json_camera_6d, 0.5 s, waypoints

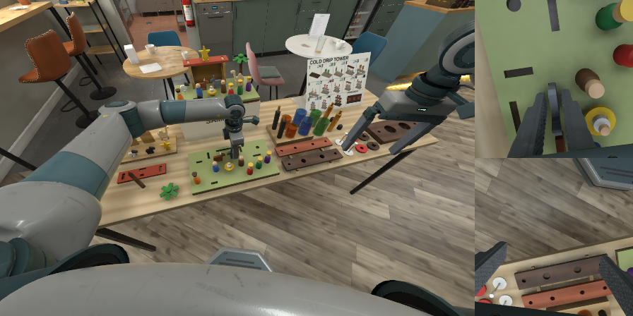R 396 -31 472, 0 60 80, -99 -9 7, 128. L -13 -19 754, 0 60 80, 26 77 -58, 21. Base. Camera 639, 0 -60 -80
{"right": {"position": [0.396, -0.031, 0.472], "rotation": [-0.109, 0.793, -0.600, -0.994, -0.086, 0.066], "gripper": 0.128}, "left": {"position": [-0.013, -0.019, 0.754], "rotation": [0.966, -0.207, 0.155, 0.258, 0.771, -0.581], "gripper": 0.021}, "base": [0.000, 0.000, 0.000]}

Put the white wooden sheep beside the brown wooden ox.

{"right": {"position": [0.396, -0.031, 0.472], "rotation": [-0.108, 0.793, -0.599, -0.994, -0.085, 0.066], "gripper": 0.128}, "left": {"position": [-0.040, -0.074, 0.682], "rotation": [0.966, -0.208, 0.153, 0.258, 0.772, -0.581], "gripper": 0.021}, "base": [0.000, 0.000, 0.000]}
